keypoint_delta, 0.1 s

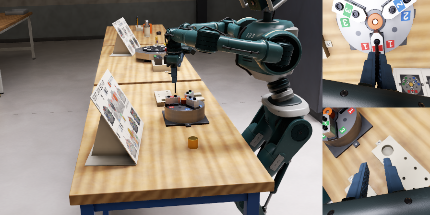R 65 493 2154, -26 77 -58, -91 1 42, 26. L 48 503 1873, 0 100 0, -24 0 -97, 6. Base. Camera 692, -1 32 95, 100 2 0

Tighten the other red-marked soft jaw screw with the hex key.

L499494498512500505489500494 B500500500
